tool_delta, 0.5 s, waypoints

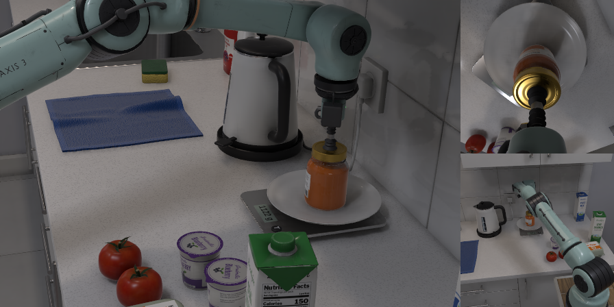R 183 546 1177, 1 100 0, 98 -1 -19, 0. Camera 677, 1 43 90, 100 -3 0

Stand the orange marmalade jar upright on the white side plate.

R500500503500500500540
